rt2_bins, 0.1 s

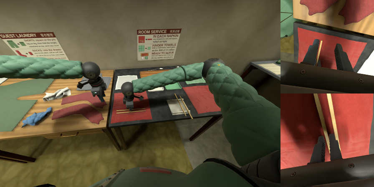R 568 14 825, 0 0 -100, -100 2 0, 11. L 581 188 961, 1 -1 -100, 100 -1 1, 35. Base. Head -7 46. Camera 144 -8 1432, 68 -9 -72, -12 -99 0

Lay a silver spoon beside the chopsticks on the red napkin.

0 130 127 140 128 128 128 217 128 128 128 128 128 128 174 128 128 128 128 128
